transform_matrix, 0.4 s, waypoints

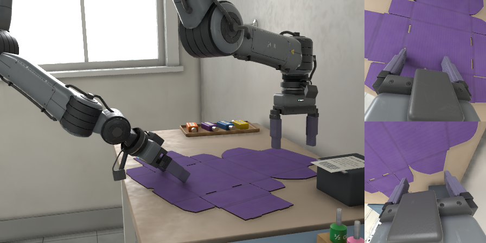R 522 -226 888, -8 -6 -100, 94 -34 -5, 94. L 296 -19 821, 74 -12 -66, -17 -99 0, 94. Base. Camera -390 -854 1182, 64 74 -21, 75 -66 -3
right matrix: 0.337 0.938 -0.077 0.522 0.938 -0.342 -0.061 -0.226 -0.084 -0.052 -0.995 0.888; gripper: 0.094
left matrix: 0.653 -0.166 0.739 0.296 -0.110 -0.986 -0.125 -0.019 0.749 0.001 -0.662 0.821; gripper: 0.094
base: 0.000 0.000 0.000

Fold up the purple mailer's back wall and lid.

right matrix: 0.426 0.901 -0.079 0.534 0.901 -0.430 -0.046 -0.228 -0.076 -0.052 -0.996 0.869
left matrix: 0.672 -0.175 0.720 0.293 -0.121 -0.985 -0.126 -0.016 0.731 -0.002 -0.683 0.819
